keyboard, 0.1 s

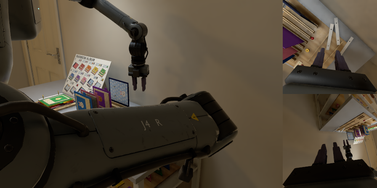R 118 310 541, 8 50 86, -100 0 9, 23. L -15 368 1112, 2 99 14, 96 2 -28, 35. Base. Camera 555, 0 34 94, 100 1 0

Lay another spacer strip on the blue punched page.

L> a1 f17 w1 k1 j1 x6
